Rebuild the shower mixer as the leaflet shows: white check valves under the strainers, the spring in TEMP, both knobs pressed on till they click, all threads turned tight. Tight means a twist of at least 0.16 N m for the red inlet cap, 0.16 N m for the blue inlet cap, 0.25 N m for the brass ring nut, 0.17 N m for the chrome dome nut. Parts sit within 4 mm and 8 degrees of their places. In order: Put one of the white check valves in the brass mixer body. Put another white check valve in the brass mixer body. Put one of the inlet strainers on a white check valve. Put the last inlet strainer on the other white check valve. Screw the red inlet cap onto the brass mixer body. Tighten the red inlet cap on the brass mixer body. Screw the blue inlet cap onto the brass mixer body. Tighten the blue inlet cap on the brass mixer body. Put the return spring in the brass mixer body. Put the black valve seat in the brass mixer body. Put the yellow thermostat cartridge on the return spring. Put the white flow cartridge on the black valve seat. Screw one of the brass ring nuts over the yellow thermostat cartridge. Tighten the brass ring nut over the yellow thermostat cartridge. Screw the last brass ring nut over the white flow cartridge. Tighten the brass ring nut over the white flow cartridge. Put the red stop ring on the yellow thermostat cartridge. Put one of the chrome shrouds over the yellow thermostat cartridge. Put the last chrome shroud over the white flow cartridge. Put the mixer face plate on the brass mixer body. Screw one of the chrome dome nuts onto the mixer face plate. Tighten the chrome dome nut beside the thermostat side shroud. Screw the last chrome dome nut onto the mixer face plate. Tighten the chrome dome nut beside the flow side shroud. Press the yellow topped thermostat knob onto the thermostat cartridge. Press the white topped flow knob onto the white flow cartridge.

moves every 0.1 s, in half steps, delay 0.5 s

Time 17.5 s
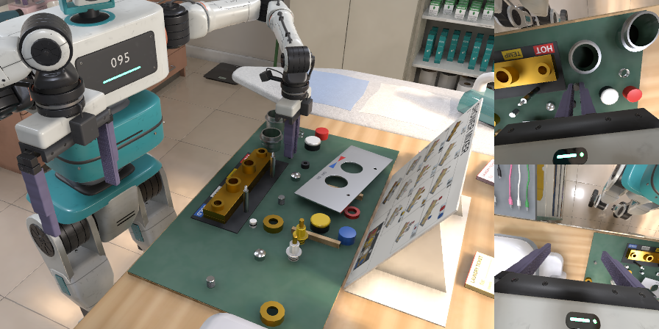C535 R438627400500600500543500590128e370584383 L529682525500600499544500590014e515607599

hold
hold
hold
hold
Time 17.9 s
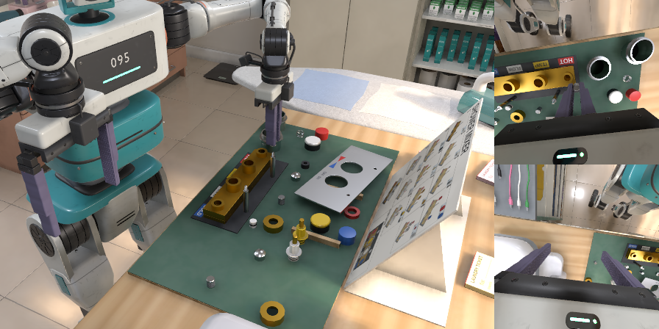C535 R438627400500600500543500590128e370584383 L515673520501600500543499590014e519605594

L500508500
L500516500
L500516500
L501514499
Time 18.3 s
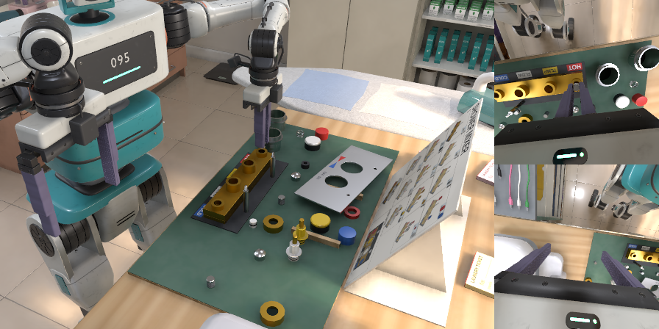C535 R438627400500600500543500590128e370584383 L511673518500600500543500590014e519605593

L500514500
L500512500
L500506500
hold
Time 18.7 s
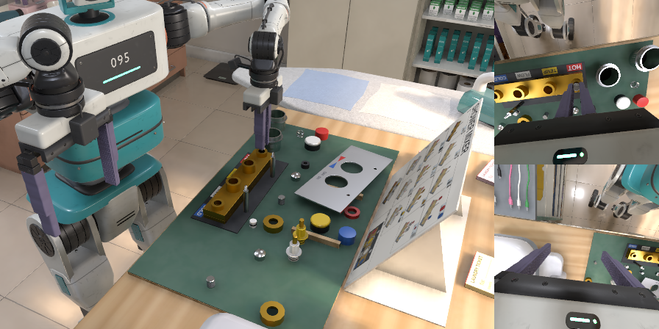C535 R438627400500600500543500590128e370584383 L511675518500600500543500590014e519605593

hold
L500500500500500500513
hold
hold
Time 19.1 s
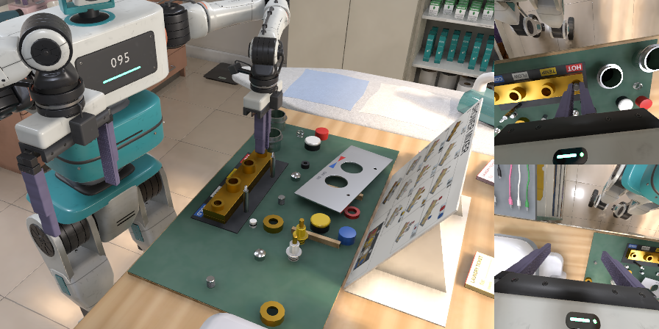C535 R438627400500600500543500590128e370584383 L511678518500600500543500590014e519606593

hold
hold
hold
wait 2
L499472486500498500500
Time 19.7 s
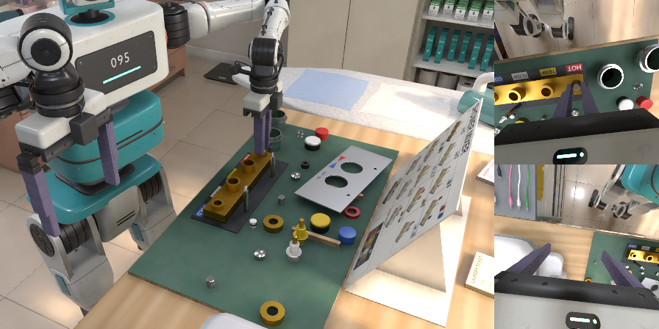C535 R438627400500600500543500590128e370584383 L511678518500600500543500590027e519606593

L497446468
L492444440500496500500
L491456414e541472403
L490476394500498500500e540474383
L489494386500496500500e531482378
L489500383500496500500
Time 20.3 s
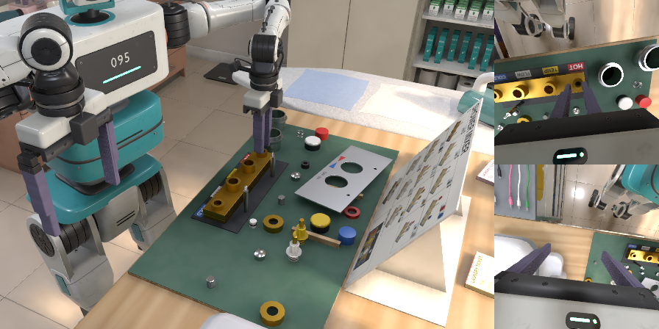C535 R438627400500600500543500590128e370584383 L511672515500600500543500590027e521604589

L489500380
L488500382497498500500
L489506386497496500500
L492530407497496500500
